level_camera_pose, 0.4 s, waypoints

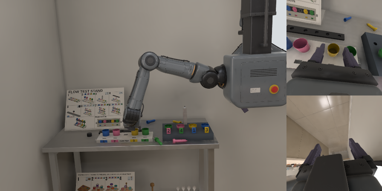R 607 460 1666, 57 81 -10, 16 0 99, 94. L -84 526 1607, 6 54 84, 100 0 -7, 59. Camera 606, -1 20 98, 100 5 0
R652615667557581490516500599094 L479631652506554584600500493059

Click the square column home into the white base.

R652592667557581490516500599094 L479632652
